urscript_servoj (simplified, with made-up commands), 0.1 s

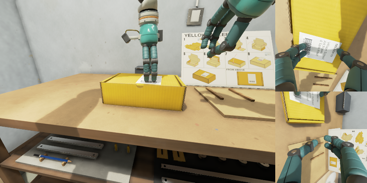R joints 96 68 -52 132 60 -87 80, 525 -125 173, 64 15 -76, 76 1 65, 16, tips 0 -17 146, 12 15 147, -12 16 146. L joints 131 43 -104 82 115 -70 -113, 557 40 90, 1 -5 -100, 99 13 1, 83, tips 0 52 145, 12 -47 147, -12 -48 146. Torso joints 393. Base. Head 10 20. Camera 188 16 159, 93 16 -34, 17 -99 0
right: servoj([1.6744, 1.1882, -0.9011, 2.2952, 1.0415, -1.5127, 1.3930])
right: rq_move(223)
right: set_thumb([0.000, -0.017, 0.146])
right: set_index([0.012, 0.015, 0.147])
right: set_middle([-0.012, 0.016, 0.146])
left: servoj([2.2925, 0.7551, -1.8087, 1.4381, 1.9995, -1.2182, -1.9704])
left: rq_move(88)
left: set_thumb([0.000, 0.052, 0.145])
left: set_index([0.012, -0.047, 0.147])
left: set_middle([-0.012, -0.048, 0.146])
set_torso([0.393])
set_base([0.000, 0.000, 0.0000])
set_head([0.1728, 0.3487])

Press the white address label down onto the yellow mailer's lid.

right: servoj([1.6750, 1.1881, -0.9007, 2.2940, 1.0422, -1.5127, 1.3920])
right: rq_move(222)
right: set_index([0.012, 0.016, 0.147])
left: servoj([2.2840, 0.7560, -1.8085, 1.4492, 2.0037, -1.2131, -1.9664])
left: rq_move(108)
left: set_thumb([0.000, 0.046, 0.146])
left: set_index([0.012, -0.044, 0.146])
left: set_middle([-0.012, -0.046, 0.146])
set_base([0.000, 0.000, -0.0002])
